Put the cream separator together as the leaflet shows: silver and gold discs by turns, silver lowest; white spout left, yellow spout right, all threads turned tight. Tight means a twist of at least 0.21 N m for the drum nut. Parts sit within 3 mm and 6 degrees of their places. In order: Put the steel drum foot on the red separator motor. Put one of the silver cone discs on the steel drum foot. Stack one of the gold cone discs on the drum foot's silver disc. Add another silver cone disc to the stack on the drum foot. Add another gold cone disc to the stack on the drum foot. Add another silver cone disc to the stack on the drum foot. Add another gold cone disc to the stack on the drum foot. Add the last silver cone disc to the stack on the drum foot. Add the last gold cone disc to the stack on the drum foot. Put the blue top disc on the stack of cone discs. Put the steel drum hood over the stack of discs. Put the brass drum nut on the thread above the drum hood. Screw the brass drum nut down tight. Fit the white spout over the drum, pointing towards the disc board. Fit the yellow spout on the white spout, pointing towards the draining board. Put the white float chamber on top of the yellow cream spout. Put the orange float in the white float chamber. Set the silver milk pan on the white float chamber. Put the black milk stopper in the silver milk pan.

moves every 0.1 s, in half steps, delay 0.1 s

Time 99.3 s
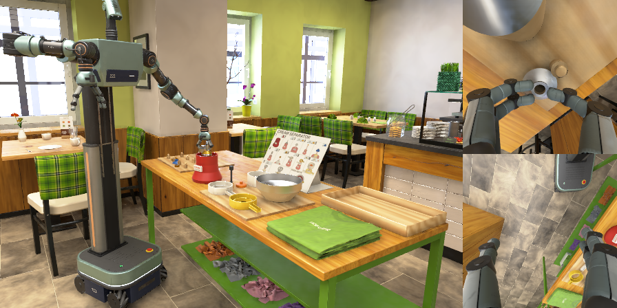C512 R345529634499600500553500585126t500425646i512574647m488574647e266465646 L450629884500600500406500533017t500519629i512484630m488485630e390520876

L500414502i500505499
L500412498t500494497i500506498m500504499
L499416494t500493497m500505498
L500422484i500507497
L502436448t500492496m500506497
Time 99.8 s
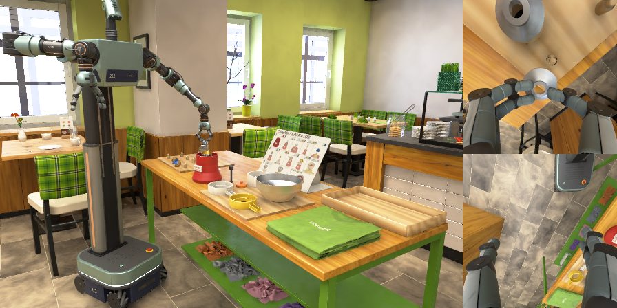C512 R344529635500600500553500585126t500425646i512574647m488574647e266465646 L451606881501600501406500533016t500518630i512484631m488486630e396492889

L506452412i500508496
L506466394499500502500t500491495
L507470388t500490495i500509496m500507497
L507476389t500490494
L507476389t500489494i500510495m500508496
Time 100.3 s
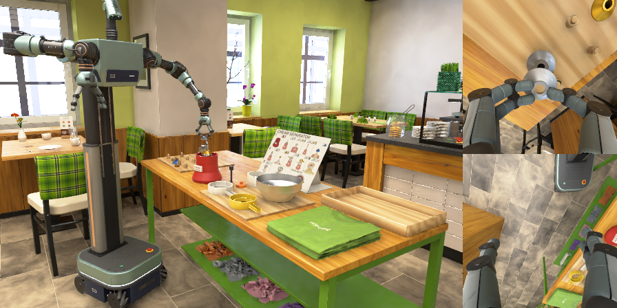C512 R345529634499600500553500585126t500425646i512574647m488574647e266465646 L453599856499600500406499533016t500518630i512484631m488486631e400490888

L509476387
L510476385t500488493
L512476384i500511495m500509496
L510476387i500511494
L509476387
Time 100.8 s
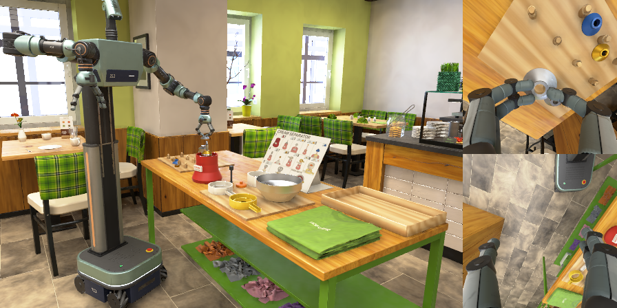C512 R345529634499600500553500585126t500425646i512574647m488574647e266465646 L456593826500600500406500533016t500518630i512484631m488486631e394520874

L507476388
L507476388
L508476385i500510495m500508496
L509478389
L509478387
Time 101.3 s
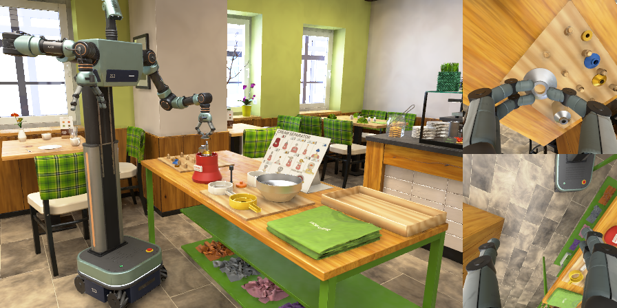C512 R345529634499600500553500585126t500425646i512574647m488574647e266465646 L459587793499600500406499533016t500518630i512484631m488486631e394541841

L509476389t500489493
L509476387
L509476387
L509476387
L510476387
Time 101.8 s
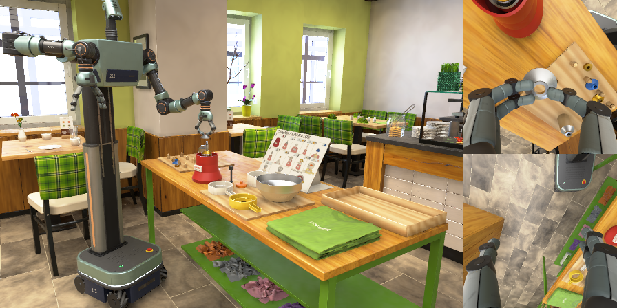C512 R345530634499600500553500585126t500425646i512574647m488574647e266465646 L461581766499600500406499533016t500518630i512484631m488486631e396543807

L509478389
L509480389
L511484389
L509490397t500488493
L507494408t500487491i500511494m500509495
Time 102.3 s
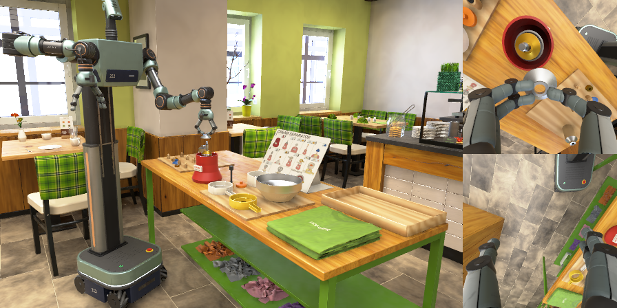C512 R345530634500600500553500585126t500425646i512574647m488574647e266465646 L464577737499600501406499533016t500518630i512484631m488486631e400532783

L505496433t500485490i500513493m500510494
L505496458m500511494
L500498484t500486491i500512494m500510495
Lt500489493i500510495m500508496
hold
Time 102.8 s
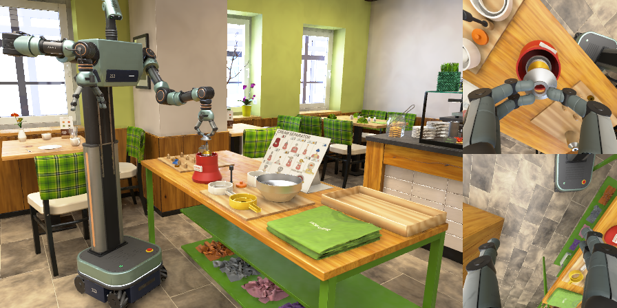C512 R345530634500600500553500585126t500425646i512574647m488574647e266465646 L465577726500600500406499533016t500518630i512484631m488486631e403526776

hold
hold
hold
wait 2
L501498506
hold
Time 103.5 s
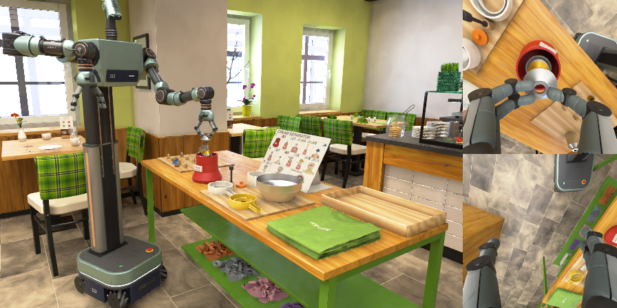C512 R345530634500600500553500585126t500425646i512574647m488574647e266465646 L465577726500600500406500533016t500518630i512484631m488486631e403526776

L501498506
hold
hold
L501508504496500501500
L503520505494500501500
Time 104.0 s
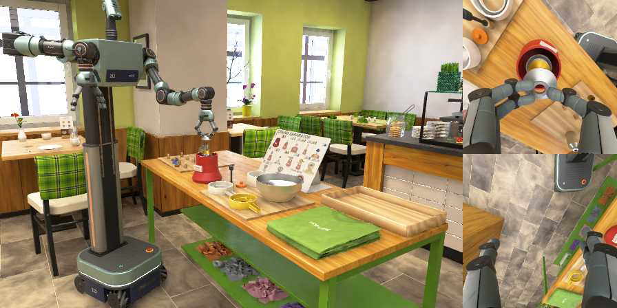C512 R345530634500600500553500585126t500425646i512574647m488574647e266465646 L465578726500600499406500533016t500518630i512484631m488486631e403526776

L503532505495500503500
L501538504
L501544504
L499546504
L499542502
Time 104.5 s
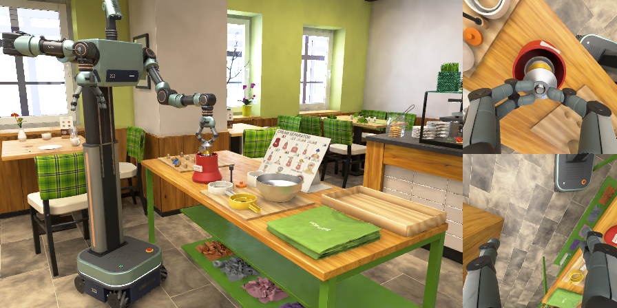C512 R345530634500600500553500585126t500425646i512574647m488574647e266465646 L466590727498600497406499533016t500518630i512484631m488486631e405527778

L499538502
L499528504
L499518504
hold
hold
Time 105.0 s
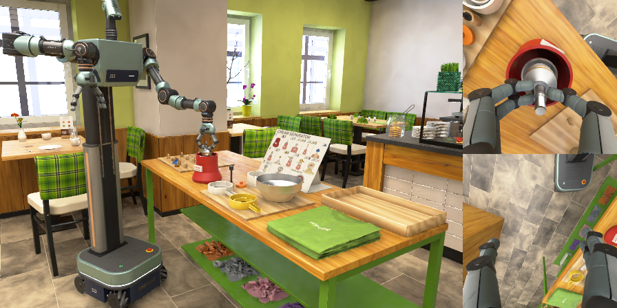C512 R345530634500600500553500585126t500425646i512574647m488574647e266465646 L466595727498600497406499533016t500518630i512484631m488486631e405526778

hold
Lt500494497i500505498m500504499
L499496504t500501500i500501500m500501500
L499492504t500502500i500498500m500498500
L499488504t500503500i500497500m500497500
L499480502t500504500i500495500m500494500
L499468502m500494500
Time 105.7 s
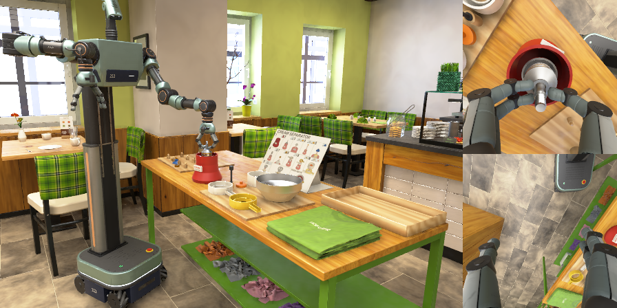C512 R345530634499600500553500585126t500425646i512574647m488574647e266465646 L466594727498600497406499533020t500521630i512482631m488484631e405527778

L497440505
L495422515
L484432547t500500499
L472460583502498500500i500500499
L465492605t500499500
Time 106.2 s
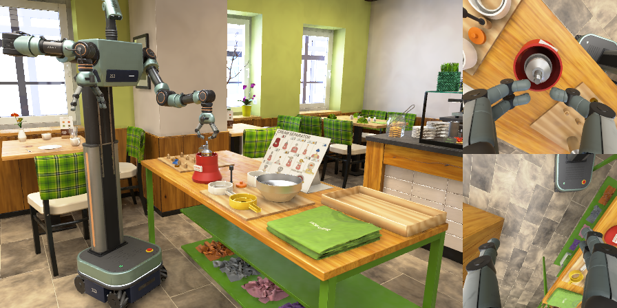C512 R345530634499600501553500585126t500425646i512574647m488574647e266465646 L463579735499600497405500532027t500523629i512479631m488479631e399533783

L464514611502498500500
L464534611
L464544603500498502500
L464548599
L461548597502498500500
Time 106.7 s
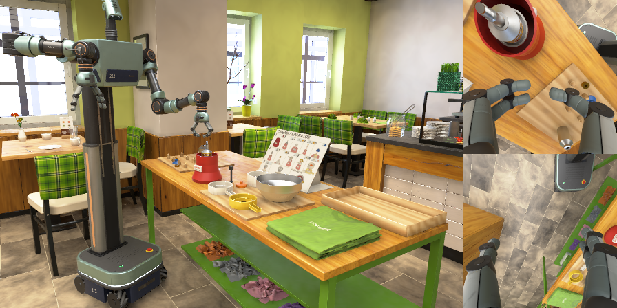C512 R345529634500600500553500585126t500425646i512574647m488574647e266465646 L455586760499600497405500531026t500522630i512479630m488479631e388545805

L457546596502498500500
L453546597
L451546598500498500500
L449546596500496500500
L446544595
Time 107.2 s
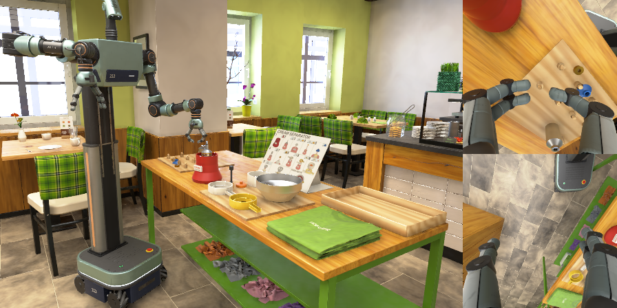C512 R345529634500600500553500585126t500425646i512574647m488574647e266465646 L443598784500600498404500529026t500522630i512479630m488479631e376547833

L443542591502498500500
L439542590
L438540586500498500500
L436538587
L432540588500498500500
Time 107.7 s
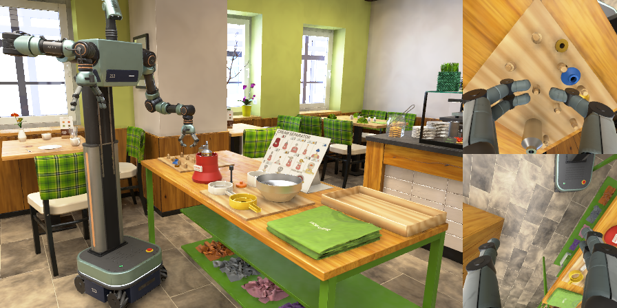C512 R344529634500600500553500585126t500425646i512574647m488574647e266465646 L426611810500600499404500527026t500522630i512479630m488479631e365538860

L431538584500498500500
L429538584500498500500
L429536582500498500500
L430540580502498500500
L445554562
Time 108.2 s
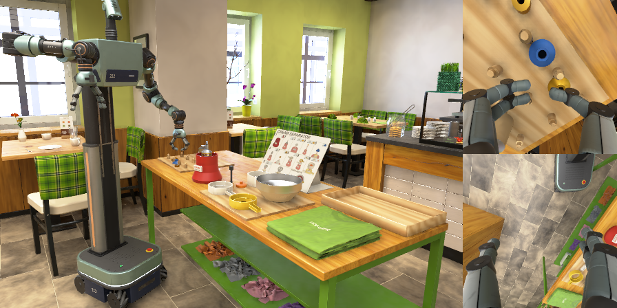C512 R344529634500600500553500585126t500425646i512574647m488574647e266465646 L409620829500600499403500526026t500522630i512479630m488479631e356523877

L463566544500498500500
L480558521
L494538508
L500518500
L500506502
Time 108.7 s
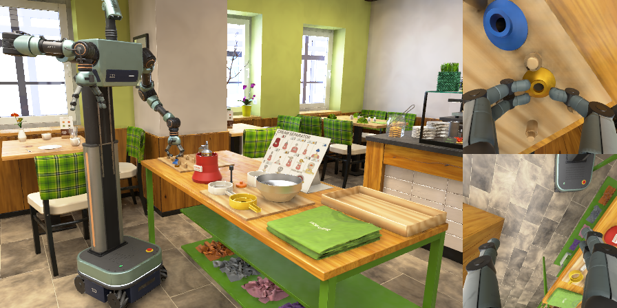C512 R344529634500600500553500585126t500425646i512574647m488574647e266465646 L403633837500600500403500525026t500522630i512479630m488479631e351526873

hold
hold
hold
hold
hold
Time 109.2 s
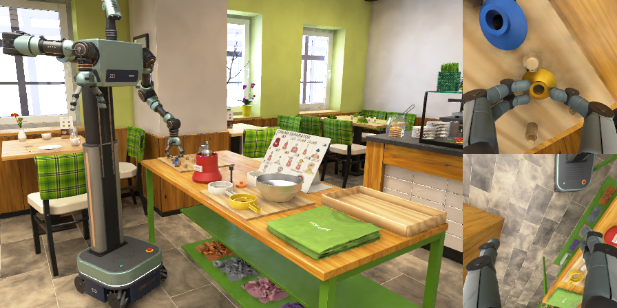C512 R344529634500600500553500585126t500425646i512574647m488574647e266465646 L403633837500600500403500525026t500522630i512479630m488479631e351526873

L500500498
hold
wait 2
L500498500t500495500i500505500m500505500
L501498498
Li500505500m500505500
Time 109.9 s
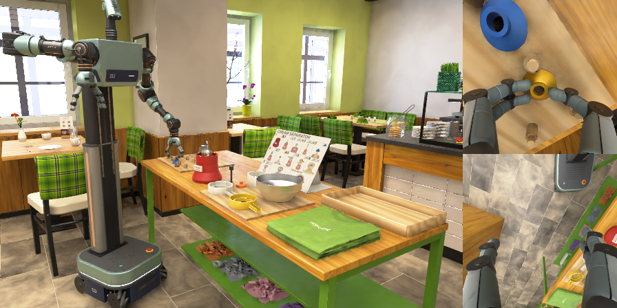C512 R344529634500600500553500585126t500425646i512574647m488574647e266465646 L403633836500600500403500525021t500519630i512482631m488481631e351526873

Lt500498498i500502499m500502498
hold
Lt500498498i500502499m500502499
L500496502m500502500
L500492502
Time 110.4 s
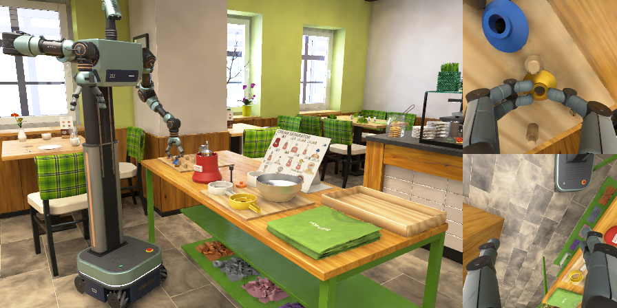C512 R344529634500600500553500585126t500425646i512574647m488574647e266465646 L403633836500600500403500525017t500518628i512484630m488483630e351526873

L499484502t500497499m500503499
L498470500i500503499
L500446502t500496499m500504498
L502426500i500504499m500505498
L516416482t500495498
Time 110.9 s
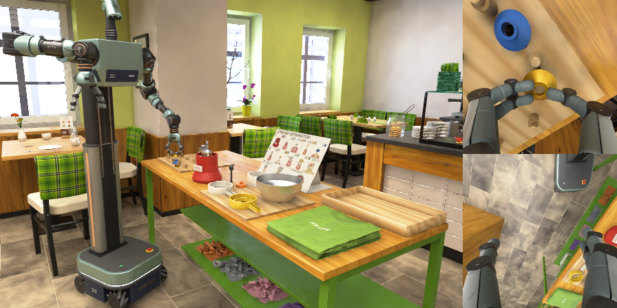C512 R344529634500600500553500585126t500425646i512574647m488574647e266465646 L403622836500600500403500525017t500518629i512484630m488484630e355519881

L532420462t500494497i500505498m500506497
L550440441t500493497
L563460428m500507497
L568470421t500492496i500506497
L569470418
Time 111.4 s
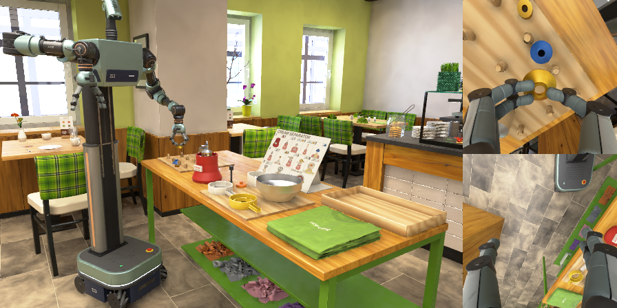C512 R345529634500600500553500585126t500425646i512574647m488574647e266465646 L417608821500600500403500525017t500518630i512485630m488484630e363526875

L567468419t500490495i500507497m500508496
L563468419
L559468420
L560466416t500489494i500508496m500510496
L557466417
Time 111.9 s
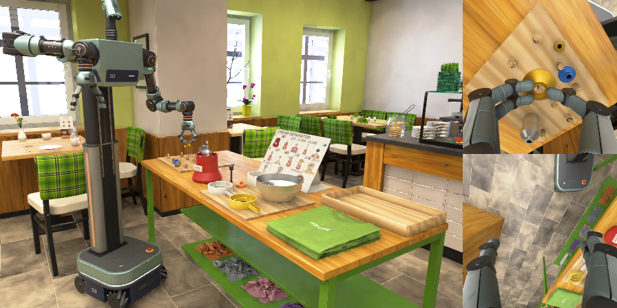C512 R345529634499600500553500585126t500425646i512574647m488574647e266465646 L435599797500600500403500525016t500518630i512485630m488484631e371544848

L554464415t500488493i500509496m500510495
L553462412
L549464412t500487492i500509495m500511494
L547462411
L544462414t500486492i500510495m500512494
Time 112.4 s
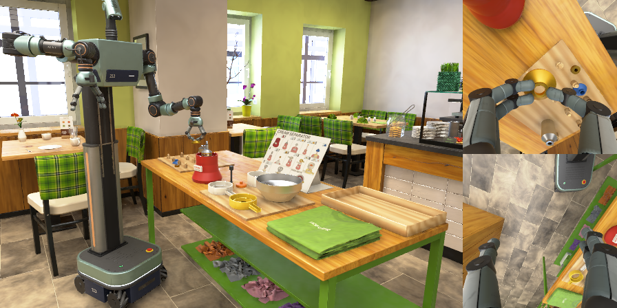C512 R345530634500600500553500585126t500425646i512574647m488574647e266465646 L447590775500600500403500525016t500518630i512485630m488484631e382548818

L541460410
L538460409t500485490i500511494m500513493
L534460410
L533460406t500484490i500512494
L533468404t500484489m500513492
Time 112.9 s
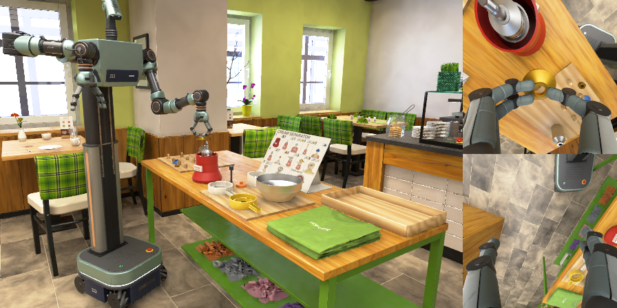C512 R345530634500600500553500585126t500425646i512574647m488574647e266465646 L457580751500600500403500525016t500518631i512485630m488484631e393540793

L533478404
L530486409t500484490
L527492422
L520496444
L513498466
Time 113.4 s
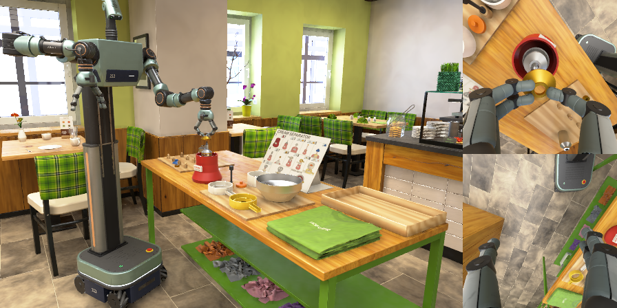C512 R345530634500600500553500585126t500425646i512574647m488574647e266465646 L465577727500600501403500525016t500518631i512485630m488485630e403527777

L503498487i500510495m500512494
Lt500485490
hold
hold
hold
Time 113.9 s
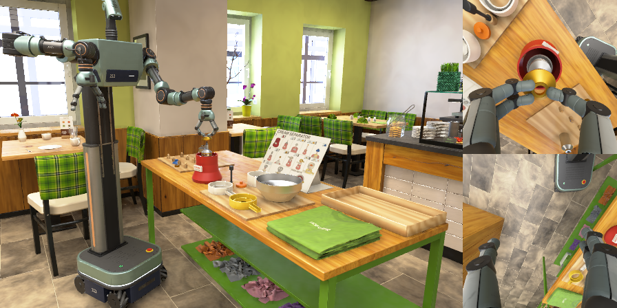C512 R345529634500600500553500585126t500425646i512574647m488574647e266465646 L466577726500600500403500525016t500518631i512485630m488485630e403526776

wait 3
L499498504
hold
hold
L501504504501500504500
L500508502500500510500
L500516502501500512500
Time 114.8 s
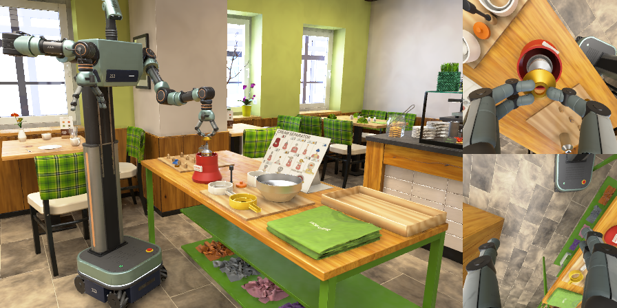C512 R345530634500600500553500585126t500425646i512574647m488574647e266465646 L466578726498600500403498525016t500518631i512485630m488485630e405525776

L500526502501500512500
L500538502500500508500
L500544502
L499546504
L497542503
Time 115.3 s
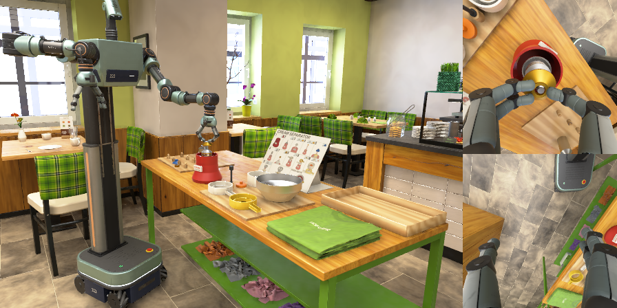C512 R345530634499600500553500585126t500425646i512574647m488574647e266465646 L466588726491600501404491525016t500518631i512485630m488485630e410521776

L497532503
L499520502
L501508504
hold
L499500504
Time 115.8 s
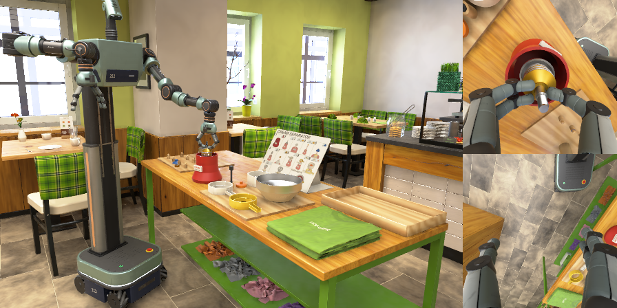C512 R345530634500600500553500585126t500425646i512574647m488574647e266465646 L466594726491600501404491525016t500518631i512485630m488485630e411520776

hold
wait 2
L499498504t500492495i500505498m500506497
L499496504t500499500i500501500m500501500
L499494504t500502500i500498500m500499500
L499488504t500503500i500497500m500497500
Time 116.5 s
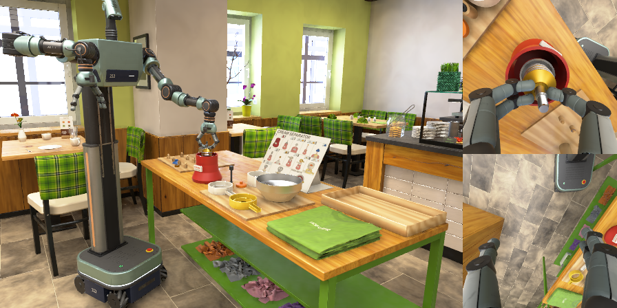C512 R345530634499600500553500585126t500425646i512574647m488574647e266465646 L466594726491600501404491525017t500519631i512485630m488485630e411520776

L499480502t500505500i500495500m500495500
L497468503t500507499i500492500m500492500
L495446505500498500500t500504499
L491430514500496500500t500502499
L478442536500494500500
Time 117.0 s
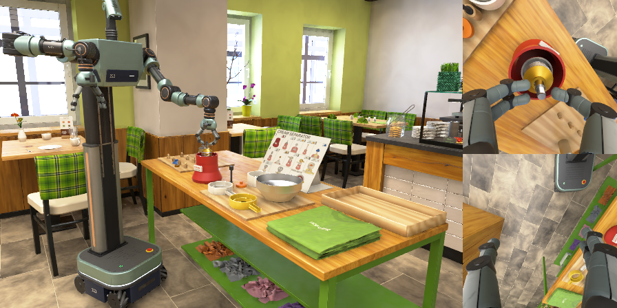C512 R345530634499600500553500585126t500425646i512574647m488574647e266465646 L466585726491600501403491524031t500525630i512477630m488477630e408523777

L461466561502490500500
L449488582501488498500
L445506589501488498500
L442524594502490500500
L443534591502490500500
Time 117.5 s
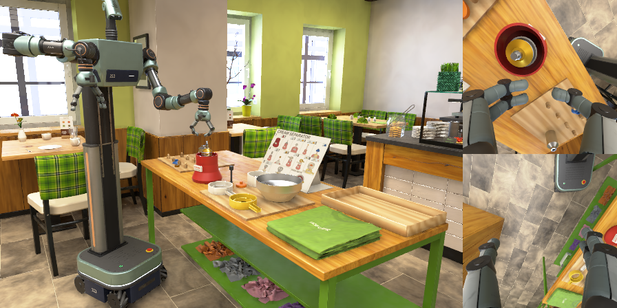C512 R345529634500600500553500585126t500425646i512574647m488574647e266465646 L454580743493600500401493515032t500526630i512476630m488476631e392539789

L445540589501490498500
L444542587501490498500
L444544587500488500500
L446542586500488500500
L446544586501490498500
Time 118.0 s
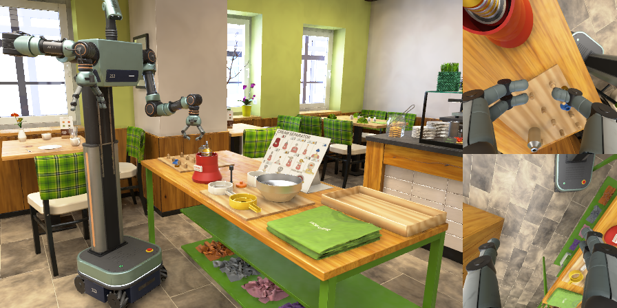C512 R345530634500600500553500585126t500425646i512574647m488574647e266465646 L439592768495600500400495504032t500526630i512476630m488476631e375548810

L446542586501490498500
L446542586500490498500
L446544586500488498500
L444544587500488498500
L444544587500490498500
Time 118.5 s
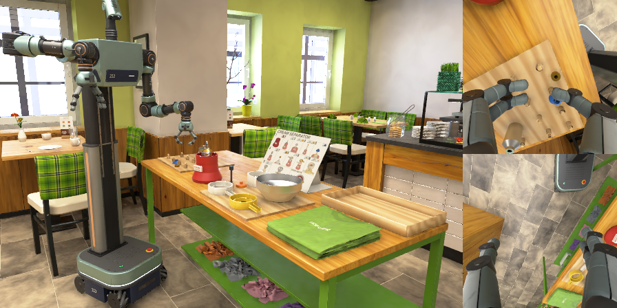C512 R345530634500600500553500585126t500425646i512574647m488574647e266465646 L426602788497600500400497495032t500526630i512476630m488476631e361547836

L446542586500490498500
L444544587501490498500
L449550580501488498500
L453564573500488498500
L469574550500490498500
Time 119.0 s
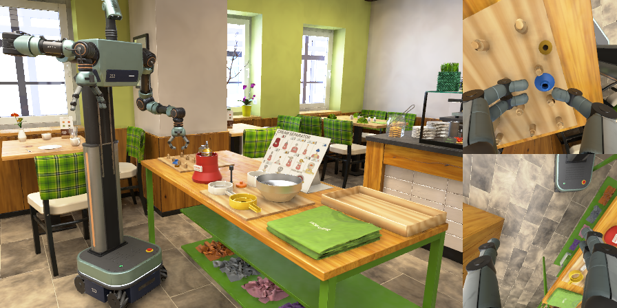C512 R344529634500600500553500585126t500425646i512574647m488574647e266465646 L411617811499600500401499485033t500526630i512476630m488476631e351538858

L484580526500494498500
L496570507
L500546500
L500526500
hold
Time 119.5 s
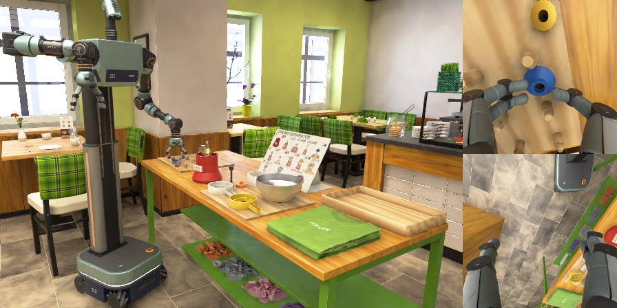C512 R344530634500600500553500585126t500425646i512574647m488574647e266465646 L409632814500600500402500482033t500526630i512476630m488476631e350539854

hold
hold
hold
hold
L500502502t500492500i500505500m500505500
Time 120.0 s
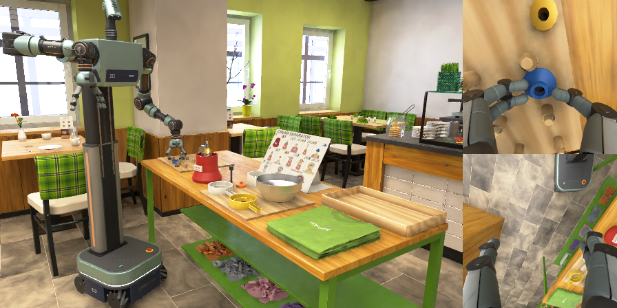C512 R344529634500600500553500585126t500425646i512574647m488574647e266465646 L409632814500600500402500482033t500526630i512476630m488476631e350539854

L499504504i500510500m500510500
Li500505500m500505500
Li500505500m500505500
Lt500500498i500502499m500502499
L500498502t500499498i500503499
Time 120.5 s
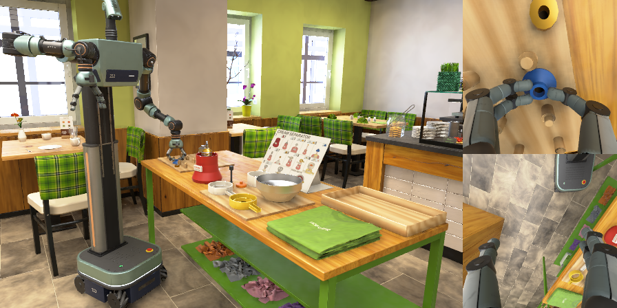C512 R344529634500600500553500585126t500425646i512574647m488574647e266465646 L409633814500600500402500482019t500519630i512483631m488483631e350539854

L500496502t500497497i500505498m500504498
L500492502t500496498
L499482502t500495498i500505498m500504499
L498470500i500505498m500504499
L507450494t500494498i500506498
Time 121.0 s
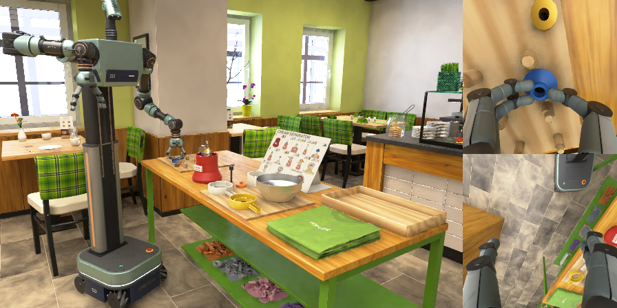C512 R344529634500600500553500585126t500425646i512574647m488574647e266465646 L409628814500600500402500482017t500519629i512484630m488485630e349538856

L517434486m500505498
L537436467t500493497i500507497m500506498
L557446446
L570454432t500492497i500508496m500507497
L574456429t500492496
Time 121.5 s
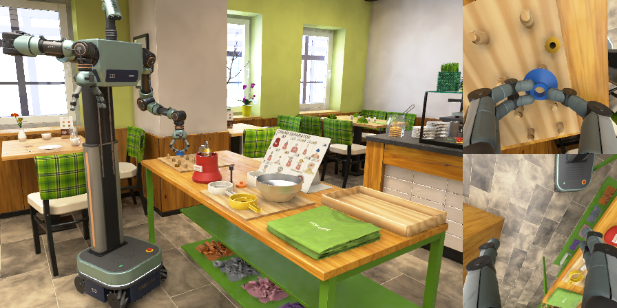C512 R344529634500600500553500585126t500425646i512574647m488574647e266465646 L420614804500600500402500482016t500518629i512484631m488485631e357542850

L572458430t500491496i500509495m500508496
L568458431i500510495
L566454429
L561452428
L557452427
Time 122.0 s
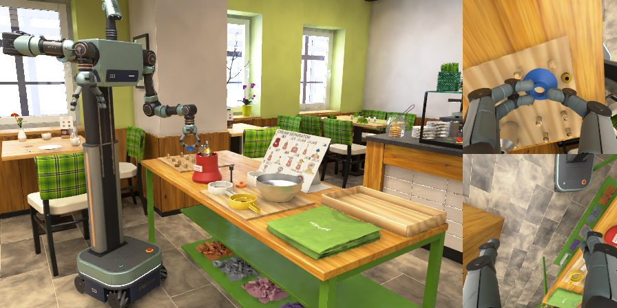C512 R345529634500600500553500585126t500425646i512574647m488574647e266465646 L438603785500600500402500482016t500518629i512484631m488485631e372549829

L554452424t500492496i500509495
L550450423
L547448419
L541446421t500492497m500507496
L538444417
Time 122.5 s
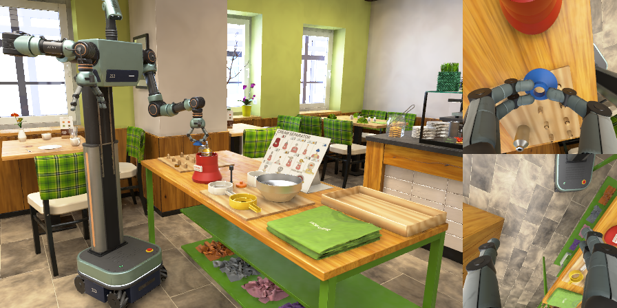C512 R345530634500600500553500585126t500425646i512574647m488574647e266465646 L452590763500600500402500482016t500518629i512484631m488485631e385546805

L534444416
L530448417
L532456410
L534468408
L532480410
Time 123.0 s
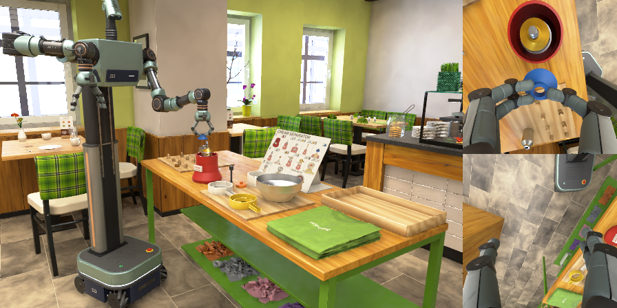C512 R345530634500600500553500585126t500425646i512574647m488574647e266465646 L461578740500600500402500482016t500518629i512484631m488485631e397535785

L529490423t500491496i500510494m500508495
L521498448t500490496i500511494m500509495
L511498469t500489495i500512493m500510495
L504498489t500491496i500511494m500509495
Lt500493497i500509495m500507496
